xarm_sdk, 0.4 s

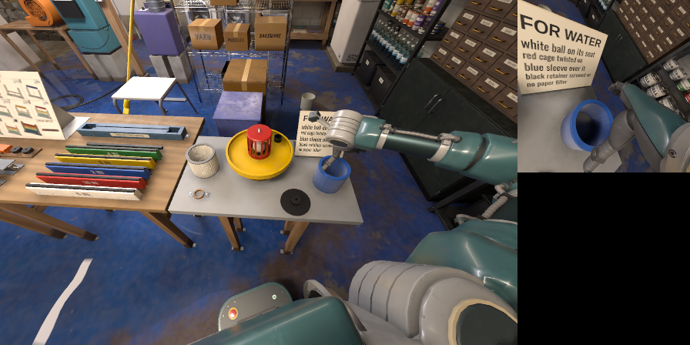R 428 -419 136, 0 -1 -100, 34 -94 0, 96, tips 15 -30 112, 21 123 113, 4 124 114, -12 124 110, -29 120 89. Base. Camera 123 -28 599, 58 -18 -80, -31 -95 0
arm.set_servo_cartesian([428.0, -419.4, 135.8, 179.7, 0.3, 20.1])
arm.set_gripper_position(850)
arm.move_thumb(15.1, -29.8, 112.2)
arm.move_index(21.1, 123.2, 112.7)
arm.move_middle(3.9, 123.8, 113.9)
arm.move_ring(-12.2, 124.2, 109.7)
arm.move_little(-29.0, 120.0, 89.3)
base.move(0.0, 0.0, 0.0)

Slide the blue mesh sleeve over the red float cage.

arm.set_servo_cartesian([427.0, -418.5, 111.3, 179.8, 0.3, 20.1])
arm.set_gripper_position(846)
arm.move_thumb(15.0, -30.1, 112.3)
arm.move_index(21.0, 123.7, 112.4)
arm.move_middle(3.8, 123.3, 113.9)
arm.move_ring(-12.1, 124.2, 109.7)
arm.move_little(-29.1, 120.8, 88.6)
base.move(-0.2, 0.0, 0.0)
